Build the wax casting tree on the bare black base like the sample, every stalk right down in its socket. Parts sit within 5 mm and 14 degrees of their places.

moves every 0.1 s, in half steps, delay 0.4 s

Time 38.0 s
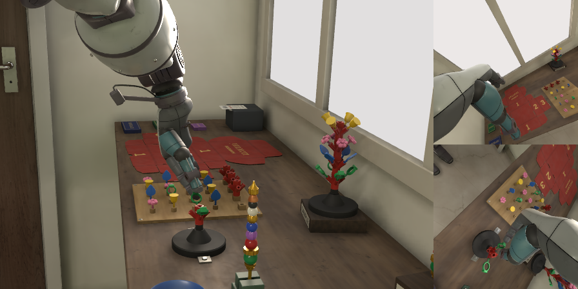C516 R492590499546573450492560580007t521538653i523578655m509552589e445482410 L447482605499600500403499476119t522514652i530370654m506370654e362497668

R476500558539502509500m500501502e488526475
R473506560540502507500m500501501e488534477
R473508560540500507500e488538479
R474512558540500507500e487542481
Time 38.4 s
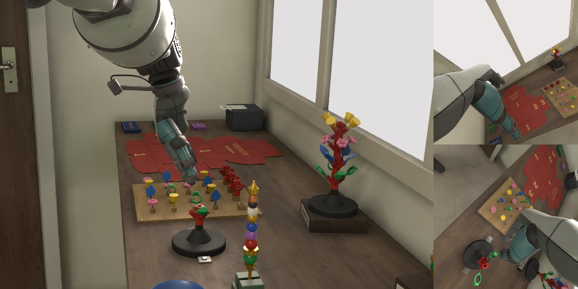C516 R488587509543582463490546588008t521538653i523579655m509553591e444484407 L447482605499600500403499476119t522514652i530370654m506370654e362497668

R472518556540500507500e485554481
R474526552538500507500e478578478
R479536543536500507500e468600474
R486546525530500504500e469590480
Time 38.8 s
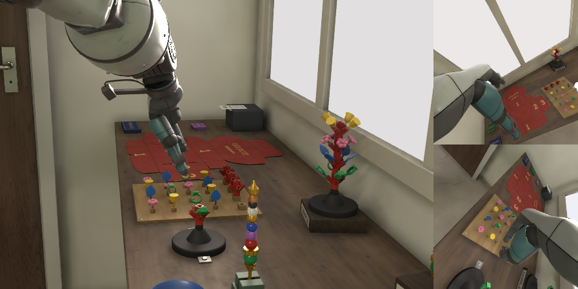C516 R483588523538591486489519597008t521538653i523579655m509554593e442491403 L447482605500600500403499476119t522514652i530370654m506370654e362497668

R493550510
R500542504508500501500
R500530502e492530501
R500520500e492524499
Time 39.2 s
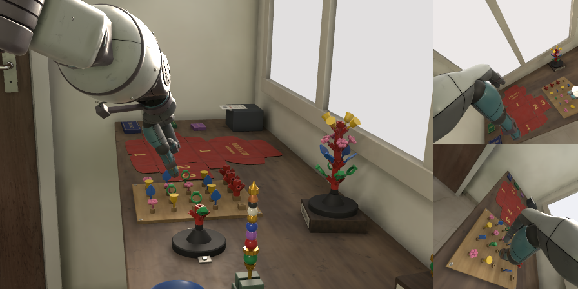C516 R477594534533594509489494599008t521538653i523579655m509554593e437508399 L447482605500600500403499476119t522514652i530370654m506370654e362497668

hold
hold
hold
hold
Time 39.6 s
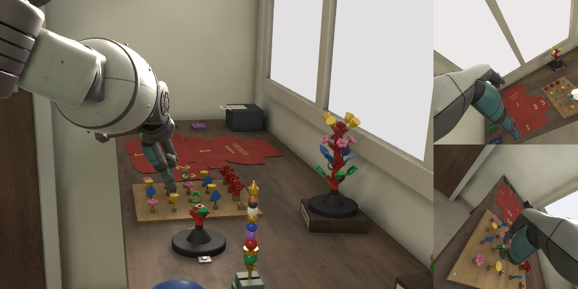C516 R477602535532594514489489599008t521538653i523579655m509554593e435514399 L447482605499600500403499476119t522514652i530370654m506370654e362497668

Rt500503500i500497500
Rt500504500i500496500
Ri500496500
Rt500504500i501496500
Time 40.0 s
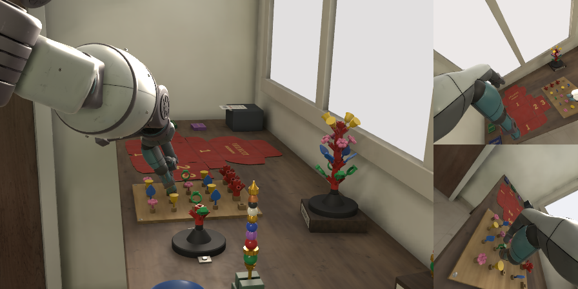C516 R477602535532593514489489599008t521538653i523579655m509554593e435514399 L447482605499600500403499476119t522514652i530370654m506370654e362497668

Rt500503500i501496500
Rt500503500i501496500
Rt500504500i500496500
Rt500501500i500499500
